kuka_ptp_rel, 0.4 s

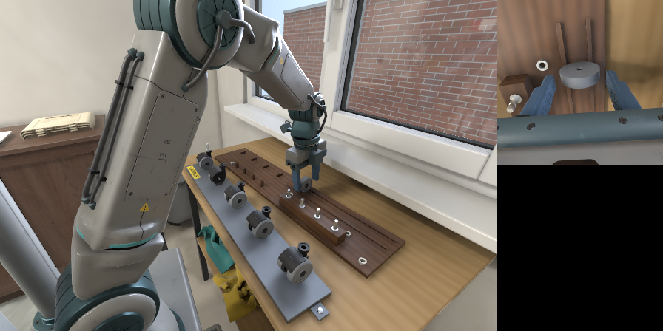R joints -10 22 13 102 -9 49 -71, 548 175 50, 13 2 -99, 98 14 14, 64. Torso joints 287. Camera 161 -264 407, 37 80 -47, 90 -43 -3

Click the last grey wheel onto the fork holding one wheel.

PTP_REL {A1 -0.08, A2 0.83, A3 -0.12, A4 0.47, A5 -0.34, A6 -1.27, A7 0.27}
